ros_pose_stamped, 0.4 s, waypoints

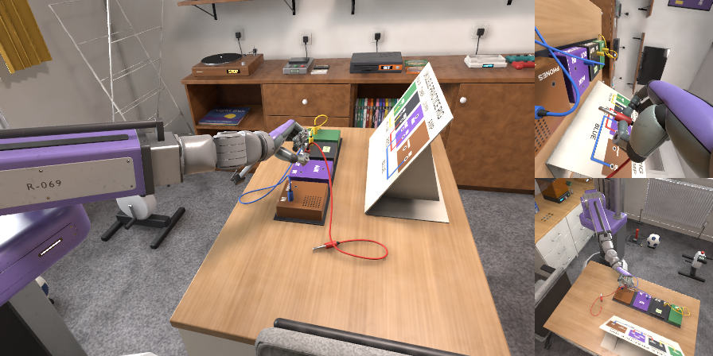R 478 574 157, 76 41 -51, -33 91 24, 0, tips 18 37 104, 19 58 104, 7 32 69, -8 29 63, -17 31 56. Base. Camera 718 -96 550, -40 74 -54, 90 43 -9
pose: {position: {x: 0.4775, y: 0.5737, z: 0.1574}, orientation: {x: -0.090, y: 0.864, z: 0.187, w: 0.459}}
gripper: {position: 0.0000}
thumb: {thumb_x: 0.0182, thumb_y: 0.0365, thumb_z: 0.1043}
index: {index_x: 0.0191, index_y: 0.0580, index_z: 0.1036}
middle: {middle_x: 0.0072, middle_y: 0.0324, middle_z: 0.0694}
ring: {ring_x: -0.0077, ring_y: 0.0286, ring_z: 0.0634}
little: {little_x: -0.0168, little_y: 0.0312, little_z: 0.0557}
base: {forward: 0.0000, left: 0.0000, turn_left: 0.000}

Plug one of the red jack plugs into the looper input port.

pose: {position: {x: 0.4377, y: 0.6425, z: 0.1403}, orientation: {x: -0.090, y: 0.812, z: 0.113, w: 0.566}}
thumb: {thumb_x: 0.0202, thumb_y: 0.0572, thumb_z: 0.0881}
index: {index_x: 0.0229, index_y: 0.0394, index_z: 0.0898}
middle: {middle_x: 0.0070, middle_y: 0.0323, middle_z: 0.0699}
ring: {ring_x: -0.0080, ring_y: 0.0290, ring_z: 0.0629}
little: {little_x: -0.0161, little_y: 0.0311, little_z: 0.0567}
base: {forward: 0.0000, left: -0.0003, turn_left: 0.000}
